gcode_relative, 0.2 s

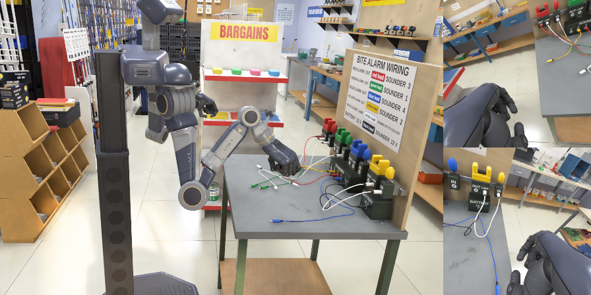R 423 -344 184, 19 18 -97, 70 -71 0, 8, tips 17 30 106, 18 63 108, 7 44 74, -10 40 66, -21 39 60. L 363 391 183, 4 -25 -97, -99 -17 1, 8, tips 18 -31 106, 18 -64 108, 6 -43 74, -10 -40 66, -21 -39 60. Base. Camera -131 -1336 661, 30 90 -33, 95 -30 5

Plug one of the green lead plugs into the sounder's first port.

T1 G91 G1 X0.0 Y0.0 Z0.0 A0.0 B0.0 C0.0 S8.4
T2 G91 G1 X0.0 Y0.0 Z0.0 A0.0 B0.0 C0.0 S8.3
M100 (base) 5.3 13.4 -7.2
